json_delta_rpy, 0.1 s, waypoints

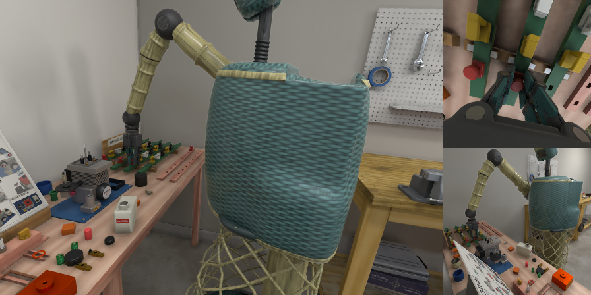R 719 -153 60, 0 0 -100, -98 -21 0, 20. Base. Camera -151 749 529, 36 -88 -29, -91 -40 7

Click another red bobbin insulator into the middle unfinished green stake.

{"arm": {"position": {"x": 0.2, "y": -0.2, "z": -0.3}, "rotation": {"roll": -0.2, "pitch": -0.2, "yaw": -0.2}, "grip": 0.32}, "base": {"forward": 0.1, "left": 0.0, "turn_left": 0.0}}
